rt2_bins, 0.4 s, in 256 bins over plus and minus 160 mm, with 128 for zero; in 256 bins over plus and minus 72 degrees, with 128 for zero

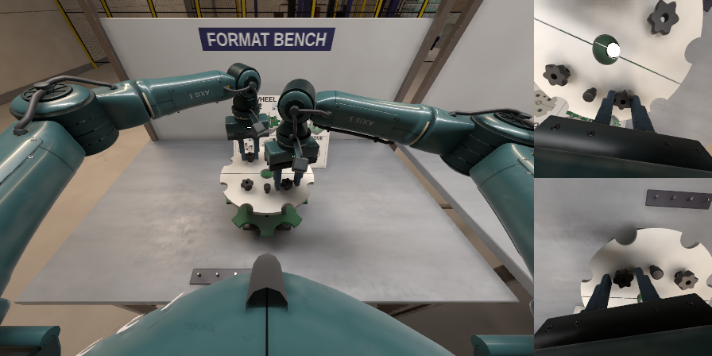R 430 -53 209, 0 0 -100, -28 96 0, 42. L 546 52 209, 0 0 -100, -17 98 0, 28. Base. Head 0 45. Camera 111 0 545, 71 0 -71, 0 -100 0

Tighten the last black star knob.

0 128 128 128 128 127 173 157 128 128 128 128 128 83 255 128 128 128 128 128
